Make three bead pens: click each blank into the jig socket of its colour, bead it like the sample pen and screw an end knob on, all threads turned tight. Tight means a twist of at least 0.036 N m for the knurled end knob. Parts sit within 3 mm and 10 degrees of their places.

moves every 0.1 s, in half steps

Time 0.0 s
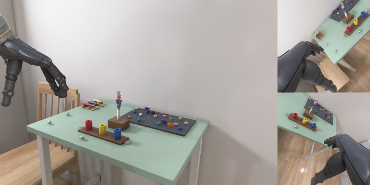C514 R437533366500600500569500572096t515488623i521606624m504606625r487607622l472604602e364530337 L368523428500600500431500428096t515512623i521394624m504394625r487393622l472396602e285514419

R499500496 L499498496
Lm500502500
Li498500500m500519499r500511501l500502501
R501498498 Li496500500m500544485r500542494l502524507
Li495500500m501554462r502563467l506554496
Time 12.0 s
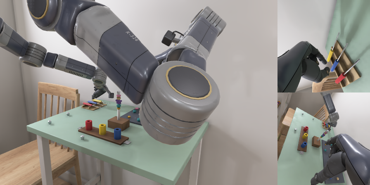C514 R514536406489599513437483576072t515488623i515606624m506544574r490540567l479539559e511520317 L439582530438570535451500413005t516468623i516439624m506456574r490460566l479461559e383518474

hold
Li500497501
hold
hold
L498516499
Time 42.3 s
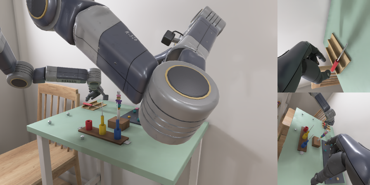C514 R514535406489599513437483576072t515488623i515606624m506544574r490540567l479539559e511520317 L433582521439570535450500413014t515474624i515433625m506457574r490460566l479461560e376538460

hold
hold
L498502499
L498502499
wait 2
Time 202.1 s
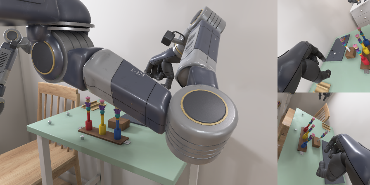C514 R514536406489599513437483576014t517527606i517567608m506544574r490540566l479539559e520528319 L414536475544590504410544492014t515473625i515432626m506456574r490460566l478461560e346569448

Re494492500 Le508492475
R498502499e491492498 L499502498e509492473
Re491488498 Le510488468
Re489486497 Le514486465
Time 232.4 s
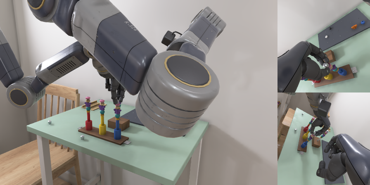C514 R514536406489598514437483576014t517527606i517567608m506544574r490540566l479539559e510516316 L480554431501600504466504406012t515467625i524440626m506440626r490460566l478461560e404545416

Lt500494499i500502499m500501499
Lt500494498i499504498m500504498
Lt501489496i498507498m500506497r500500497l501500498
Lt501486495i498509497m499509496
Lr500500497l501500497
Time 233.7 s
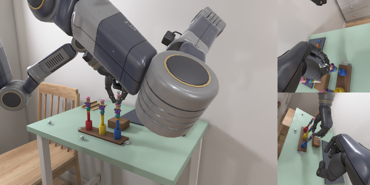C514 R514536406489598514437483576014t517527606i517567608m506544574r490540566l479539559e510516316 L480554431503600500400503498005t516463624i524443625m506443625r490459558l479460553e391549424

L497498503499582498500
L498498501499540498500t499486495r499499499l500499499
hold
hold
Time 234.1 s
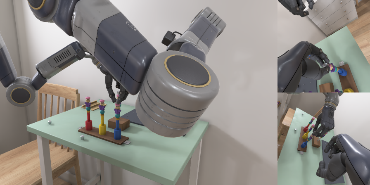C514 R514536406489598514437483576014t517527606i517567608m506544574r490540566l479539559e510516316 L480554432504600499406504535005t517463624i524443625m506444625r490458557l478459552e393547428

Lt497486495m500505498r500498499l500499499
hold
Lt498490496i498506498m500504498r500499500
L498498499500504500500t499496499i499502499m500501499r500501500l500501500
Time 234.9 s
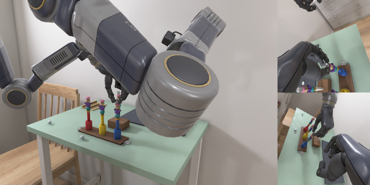C514 R514536406489598513437483576014t517527606i517567608m506544574r490540566l479539559e510516316 L480554432503600500400503506011t517466624i524440626m506441625r490458556l478459552e391549425

L497498497500394500500t499504500i500496500m500495500r500500503l500500502
L498498499500392500500t499502500i500498500r500501504l501500503
L499498498502392499500t498501500r500501507l501501503
L499498498502392499500l502503504
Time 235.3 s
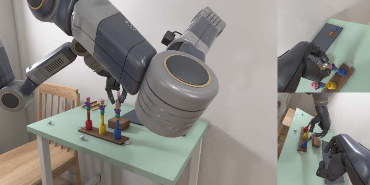C514 R514536406489598514437483576014t517527606i517567608m506544574r490540566l479539559e510516316 L480554431502600501426503433018t516470624i524437626m506437625r490459561l478459555e395548419

L499498498502400499500r500501504l501502503
L498498499502438499500r500500502l501501503
L498496499502478501500r500500502
L496498501501496502500l500500501
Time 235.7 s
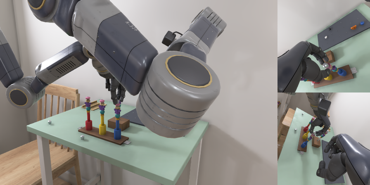C514 R514536406489598514437483576014t517527606i517567608m506544574r490540566l479539559e510516316 L480554431502600503465504406018t515470624i524437626m506436625r490460565l479462558e404545417

Ll500499501
hold
hold
Lt500495500i500506500m500505500
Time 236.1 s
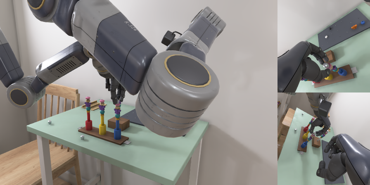C514 R514536406489598514437483576014t517527606i517567608m506544574r490540566l479539559e510516316 L480554431501600503466503406018t515470624i524437626m506436625r490460566l479461559e404545417

hold
Lt500495500i499506500m500505500
Lt500495500i499507500m500505500
Lt500500499i500502500m500503500
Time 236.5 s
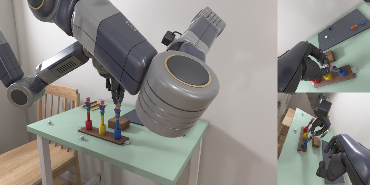C514 R514536406489598514437483576014t517527606i517567608m506544574r490540566l479539559e510516316 L480554431501600503465504406008t515465625i524443627m506442626r490460566l479461559e404544417

Lt500494498i499504498m500502499r500500499
Lt501488496i499505497m500504497r500500497l500500498
Lt501484495i498507497m499506497
L496498499500524500500t502486495r500500497l501500497
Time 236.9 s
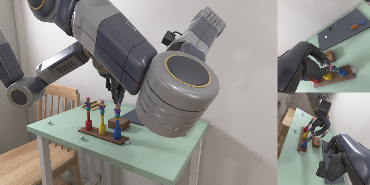C514 R514536406489598514437483576014t517527606i517567608m506544574r490540566l479539559e510516316 L480554431501600503463503407006t515464624i524443626m506442625r490460563l479461557e404545417

L496500499500564500500i498508497m500507497r500500497
L494500502499594498500t501487496r500500497l501499498
L494498502499604498500m500505497r500500497l500500498
L496500501500604500500
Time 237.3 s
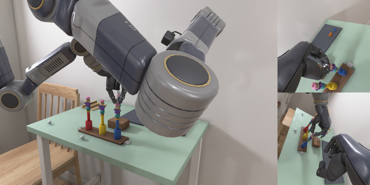C514 R513536406489598514437483576014t517527606i517567608m506544574r490540566l479539559e510516316 L479554431502600502413503451005t518463624i524442626m506444624r490460560l479460555e393549420

L498500501500604500500t498487496i498510497r500499497l500500498
L498498501499604498500
L499498502499606498500
L499498502499582498500t496488495m500504498r500499498l500499498
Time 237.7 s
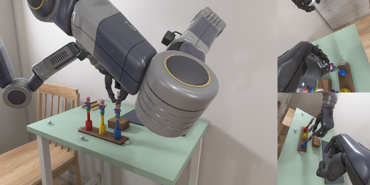C514 R514536406489598514437483576014t517527606i517567608m506544574r490540566l479539559e510516316 L480554432503600500403503525005t518463624i524443626m506444624r490459558l479460553e392548426

L498498501498540499500
hold
Lt495489496i498509497m500503499r499499499l500499499
Lt495488496m500504499
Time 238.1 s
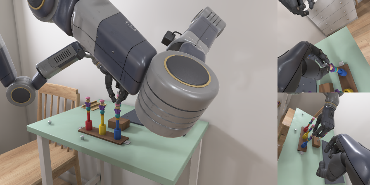C514 R514536406489598514437483576014t517527606i517567608m506544574r490540566l479539559e510516316 L480554432503600498406504534005t518463624i524443626m506444625r490458556l478458551e393547429

Lr499499500
Li498509496r500499500
Lt494487495
L496498499
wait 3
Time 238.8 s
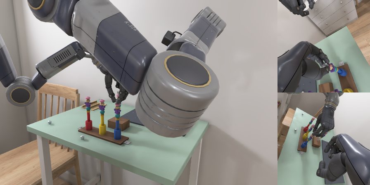C514 R514536406489598514437483576014t517527606i517567608m506544574r490540566l479539559e510516316 L480554432503600498406504534004t517463624i524443626m505444625r490457556l478458551e393547428

L498498501502548499500e526484518
L498498501502586499500t493488495
L499498502500564500500
L498498501498524501500t495492497i499506498m501502499
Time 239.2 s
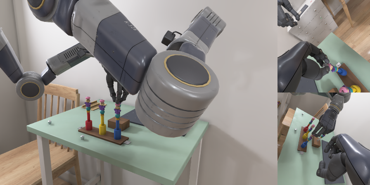C514 R514536406489598513437483576014t517527606i517567608m506544574r490540566l479539559e510516316 L480554432502600498427503568005t517463624i524443625m505444625r490457556l478458551e400543434

Lt494491497i499507498
Lt494489496i498508497m501503498
Lt494488496i498509497m500504498
Lt498491497i498507498m500503499
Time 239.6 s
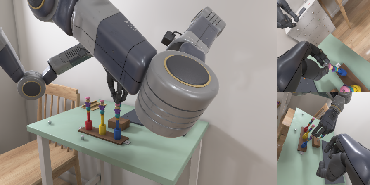C514 R514536406489598514437483576014t517527606i517567608m506544574r490540566l479539559e510516316 L480554432502600497428504570005t513463624i524443626m506444625r490457556l478458551e400542434

L498498499500502500500t500497499i500502499m500501500
L496498499500498500500t501501500i500499500m500499500
L496498499502460499500t501502500i500498500m500498500
L495500497502418499500t501503500i500497500m500496500
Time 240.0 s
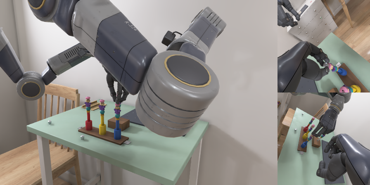C514 R514536406489598513437483576014t517527606i517567608m506544574r490540566l479539559e510516316 L480554432502600498421503561008t514465624i525441626m506442625r490457556l478458551e398544432

L495500495500396500500t500504500i500496500m500495500
L497498497500392500500t500504500i499495499m500495500r500502504l500502504
L499498496501392498500i499497499m500497500r500501504l500501503
L499498496502392499500m500499500r500502507l501502505
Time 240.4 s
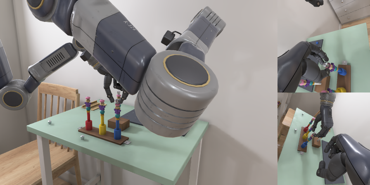C514 R514536406489598514437483576014t517527606i517567608m506544574r490540566l479539559e510516316 L479554431503600500401503487018t514469624i524436625m506437625r490458559l478460553e390549423

L499498498500392500500i500501500r500500504l501501503
L499498498502392499500r500500503
L499500498502392499500r500500502l500500502
L499498498502400499500r500501503
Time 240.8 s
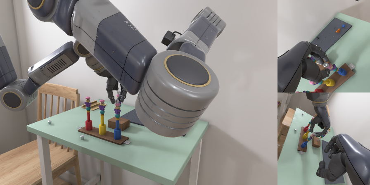C514 R514536406489598513437483576014t517527606i517567608m506544574r490540566l479539559e510516316 L480554431502600502441503419018t514470624i524437625m506437625r490459564l479461557e398547418

L499496498502438499500r500500502l500500502
L498496499502478501500r500500501l500500502
L496498499501496502500r500500501
hold
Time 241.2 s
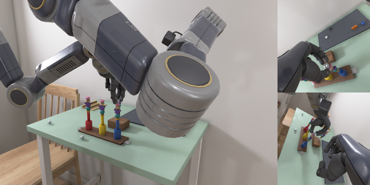C514 R514536406489598513437483576014t517527606i517567608m506544574r490540566l479539559e510516316 L480554431501600503466504406018t514470624i524437625m506437625r490459566l478461559e404545417

Lt501497500i500504500m500504500
Lt501496500m500505500l501500500
Li500505500m500505500
Lt500497500i500505500m500505500
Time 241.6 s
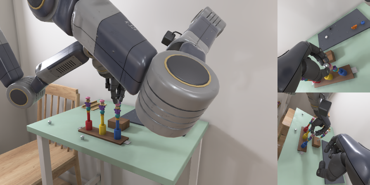C514 R514536406489598514437483576014t517527606i517567608m506544574r490540566l479539559e510516316 L480554431501600503465503406010t515466624i524441625m506441625r490460566l479461560e404545417

Lt500497500i499505500m500505500
Lt500501500i499501500m500501500
Lt501495498i499503498m500502498r500500499l500500499
Lt501489496i499505497m500504497r500500497l500500497
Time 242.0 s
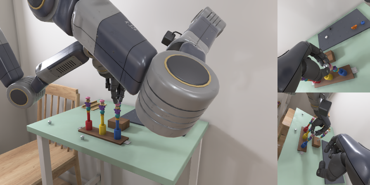C514 R514536406489598514437483576014t517527606i517567608m506544574r490540566l479539559e510516316 L480554431501600503465503406008t515465624i524443625m506443625r490460566l479461559e404545417

L498500499500506500500t501486496i499507498m500506497
L496500499500544500500t501488496i498507498r500500497l501500497
L496500501498582501500r500500497
L494500502498600499500r500500497l501499498
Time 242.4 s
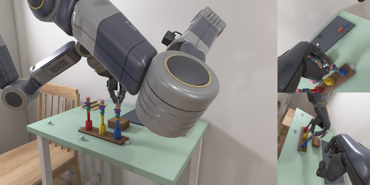C514 R514536406489598514437483576014t517527606i517567608m506544574r490540566l479539559e510516316 L480554431501600502431502428005t518464623i524442626m506445624r490460562l479461555e398547418

L496500501499604498500t498489496i499508497r500500497l500500498
L496500501501604498500
L498500499499604498500t495490496i498510496m500501499r500499497l500500498
L498500499500606500500
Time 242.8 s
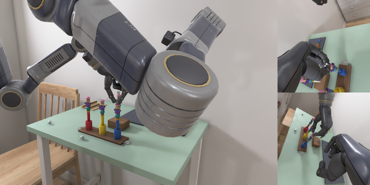C514 R514536406489598514437483576014t517527606i517567608m506544574r490540566l479539559e510516316 L480554431503600500401503488004t520463623i524442626m506447624r490460559l479461553e390549423

L498498501499600498500t493493498i498508497m500499500r500499498l500499498
L498498499499562498500t493495499m500499501r499499498
L495498497499522498500t492495498m500498501l500499499
L495498497t496494498r499499499l500499499
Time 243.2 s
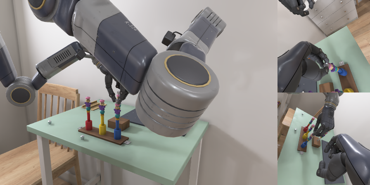C514 R514536406489598513437483576014t517527606i517567608m506544574r490540566l479539559e510516316 L480554432504600499406504534004t513463623i524441626m506447623r490458556l478459551e393547428

Lt500492497r500499499
L497498497500508500500t501491497i498510497m500499501l500499500
L497498497501546502500t502490497
L498498499500580500500i498511496m501500500r500499500
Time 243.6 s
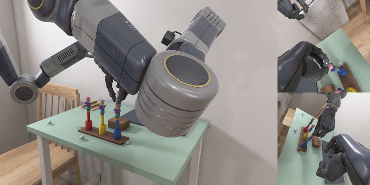C514 R514536406489598514437483576014t517527606i517567608m506544574r490540566l479539559e510516316 L480554432503600498416503555004t514463623i524441626m505447624r490457556l478458551e395546430

L498498499498562501500t501490497i498512496
L497498497500524500500t500490497i498513496
Lt499491497m500497502
Lt499489497
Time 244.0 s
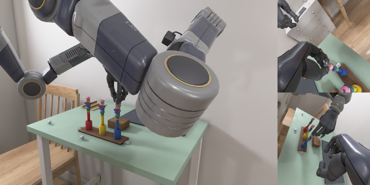C514 R514536406489598514437483576014t517527606i517567608m506544574r490540566l479539559e510516316 L480554432503600498428504570003t515463623i525441626m506448623r490457556l478458551e399542435

L495498497t499489496
L495498497500498500500t499486495i497514495m500500501
L495500497500484500500t500485494i496515494
L495498497500472500500t500484494i496516494m500501500
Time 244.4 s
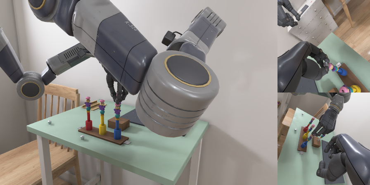C514 R514536406489598513437483576014t517527606i517567608m506544574r490540566l479539559e510516316 L480554432503600498423504564002t514462623i525442626m506448624r490457556l478458551e399543434

L497496497500478500500
L497496497
L497494497
L497492497
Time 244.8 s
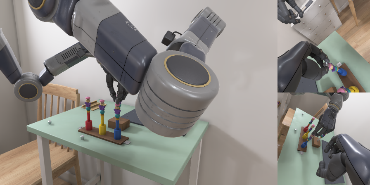C514 R514536406489598513437483576014t517527606i517567608m506544574r490540566l479539559e510516316 L480554432503600498419503559002t514462623i525442626m505448624r490457556l478458551e397544433

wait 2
Lt502488496i497512496
Lt501496499i499504499m500501500
Lt500501500i500499500m500499500
Lt500502500i500498500m500498500
Lt500503500i500497500m500496500
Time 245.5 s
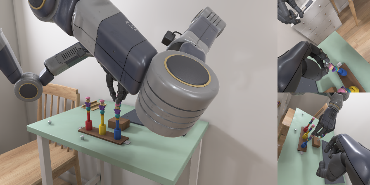C514 R514536406489598513437483576014t517527606i517567608m506544574r490540566l479539559e510516316 L480553432503600498420503559006t514464624i526440627m505447625r490457556l478458551e397544433

Lt500504500i500496500m500495500
Lt500507500i499494499m500488500r500502503l501502502
Lt501505500m501487500r500501503l500501503
Li499498499r500502506l501502505
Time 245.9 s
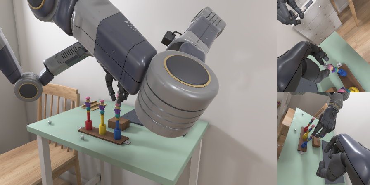C514 R514536406489598514437483576014t517527606i517567608m506544574r490540566l479539559e510516316 L480553431503600498420504559021t514471624i525434626m505436624r490458558l478459553e398544433

Lm501498501r500501504
L499496502m500502501l500500502
L498486501r500500502l500500502
L496474499r500500502
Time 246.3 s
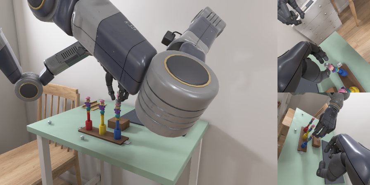C514 R514536406489598514437483576014t517527606i517567608m506544574r490540566l479539559e510516316 L480552432503600498419504559022t515471624i524434625m506434626r490459563l478460557e398544433

L496470499t500500501r500500502l500500502
L498474499r500500502l500500502
L498486499
hold
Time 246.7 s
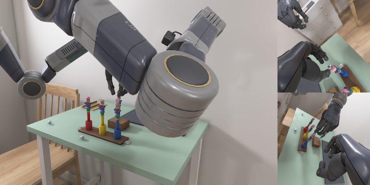C514 R514536406489598514437483576014t517527606i517567608m506544574r490540566l479539559e510516316 L480547432503600498419504559022t515472625i524434625m506434626r490459565l478460559e400542434

hold
Lt500501500i499498501m500501499
Lt500510501i498488502m500508494
Lt500524502i497474502m499521476
Lt501534499i494468498m500521460
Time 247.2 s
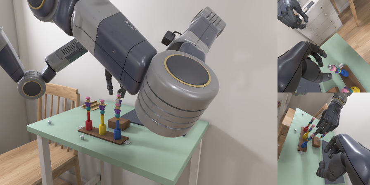C514 R514536406489598514437483576014t517527606i517567608m506544574r490540566l479539559e510516316 L480547432503600498419504559041t514488627i522414628m505452608r490459565l478460559e400542434

Lt501530497i493474496m500511464
Lm501500477
Lm501499490
Lm501500495
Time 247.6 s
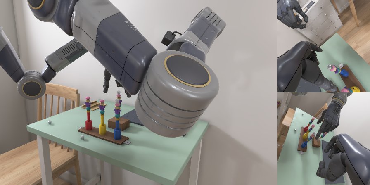C514 R514536406489598514437483576014t517527606i517567608m506544574r490540566l479539559e510516316 L480547432503600498419504559071t515512623i515395624m506456576r490459565l478460559e400542434

hold
Lm500500499
L481498499500490500500t500487501i500508501
L452498498500472500500t500484501i500511501
L425498497500456500500t500486501i500515501
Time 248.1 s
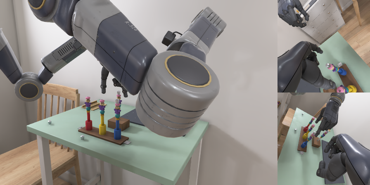C514 R514536406489598513437483576014t517527606i517567608m506544574r490540566l479539559e510516316 L475547432503600498414504551056t515501624i515403625m506457575r490459565l478460559e396545432

L410498495500446500500t500488500i500514500
L410510495500444500500t500486500i500514500
L422532496500448500500t500487500i500513500
L441548495501450502500t500489500i500513500
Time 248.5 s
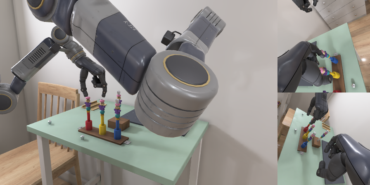C514 R513536406489598514437483576014t517527606i517567608m506544574r490540566l479539559e510516316 L457550431504600499401504513031t515485624i515421625m506457575r490459565l478460559e378553419

L458556497501446502500t500491500i500512500
L468564498501440502500t500492500i500506500
L470572498500438500500t500498500i500504500
L474582497502440499500t500497500i500503500
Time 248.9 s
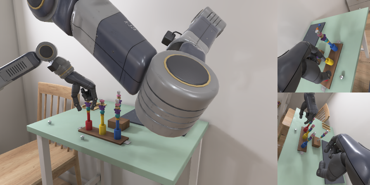C514 R514536406489598514437483576014t517527606i517567608m506544574r490540566l479539559e510516316 L450564430503600500405503469017t515476625i516431625m506457575r490459565l478460559e359553405

L475590498502438499500i500502500
L479588497500442500500t500491498i500508498m500500498r500500499l501500499
L481578497500450500500t500497499i500502499m500500499r500501501l501500500
L485554498502464499500t501492498i501507498m500500498r500500499l501500499
